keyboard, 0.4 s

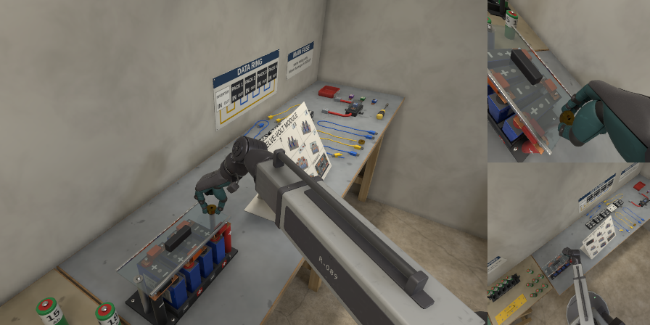R -95 611 686, 1 100 -1, -95 1 31, 21, tips 15 28 122, 24 62 123, 6 66 122, -8 29 70, -16 30 60. Base. Camera 762, 0 55 83, 100 0 0

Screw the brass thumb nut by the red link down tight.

> a1 w2 e46 x15 thumb 0 -3 1 index 0 1 0 ring 0 0 -3 little -1 1 -2
